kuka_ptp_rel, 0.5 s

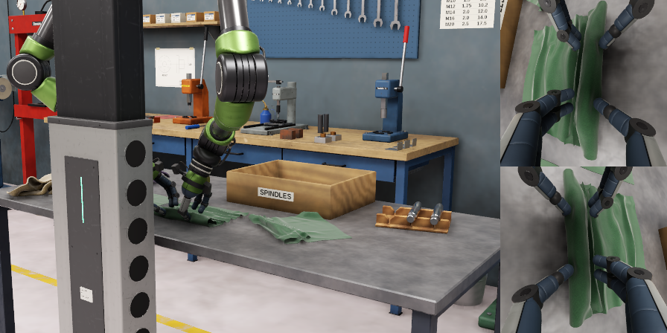R joints -50 -38 105 30 -67 25, 156 -50 33, 35 42 -83, 92 0 39, 28, tips 0 -23 145, 12 22 147, -12 22 146. L joints -50 -38 106 29 -68 25, 158 51 33, 36 -42 -83, -92 0 -39, 28, tips 0 23 145, 12 -22 147, -12 -22 146. Torso joints 839. Base. Camera -1112 -1195 458, 79 59 -17, 60 -80 0

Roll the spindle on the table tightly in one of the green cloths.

R: PTP_REL {A1 12.97, A2 3.82, A3 -2.17, A4 2.92, A5 -14.11, A6 -8.44}
R: GRIP(36.9)
R: SET_thumb({thumb_x 0.0, thumb_y -3.6, thumb_z -0.8})
R: SET_index({index_x 0.0, index_y 5.1, index_z -0.1})
R: SET_middle({middle_x 0.0, middle_y 4.9, middle_z 0.1})
L: PTP_REL {A1 12.84, A2 3.89, A3 -2.19, A4 2.88, A5 -13.99, A6 -8.36}
L: GRIP(37.7)
L: SET_thumb({thumb_x 0.0, thumb_y 4.7, thumb_z -0.1})
L: SET_index({index_x 0.0, index_y -4.6, index_z -0.1})
L: SET_middle({middle_x 0.0, middle_y -5.0, middle_z 0.2})
